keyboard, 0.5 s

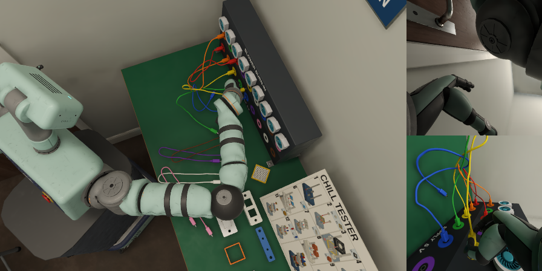R 134 943 481, 59 77 24, -37 0 93, 2, tips 15 28 91, 15 49 93, 6 37 53. L -519 874 484, 69 -72 5, 62 55 -56, 81, tips 13 10 103, 18 -89 104, 3 -90 105. Base. Camera 1875, 0 95 31, 100 0 0

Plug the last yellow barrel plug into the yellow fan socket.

R> d5 w4 j1 x2
